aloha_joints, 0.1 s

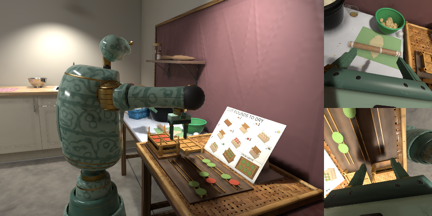R joints 105 41 -101 120 -120 98 138, 417 -153 185, -1 -1 -100, -100 0 1, 66. L joints 39 98 -52 135 38 -50 -90, 461 402 204, 77 4 -64, 4 -100 -1, 110. Torso joints 290. Base. Camera -45 -1102 563, 35 91 -21, 93 -35 3
[0.677, 1.704, -0.914, 2.363, 0.669, -0.876, -1.574, 1.00, 1.827, 0.711, -1.767, 2.086, -2.092, 1.716, 2.413, 0.60, 0.290, 0.000, 0.000, 0.000]

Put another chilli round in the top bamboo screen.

[0.676, 1.702, -0.914, 2.363, 0.670, -0.880, -1.574, 1.00, 1.823, 0.847, -1.817, 2.059, -2.102, 1.675, 2.270, 0.60, 0.290, 0.000, 0.000, 0.000]
